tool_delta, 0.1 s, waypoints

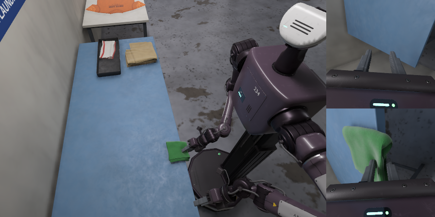R 140 1093 493, -66 74 -12, 73 67 13, 24. L 159 878 156, -70 71 -13, 69 71 13, 40. Base. Camera 1105, 0 80 60, 100 0 0

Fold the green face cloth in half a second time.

R501498501499500500495 L500499500501501501500 B500500500
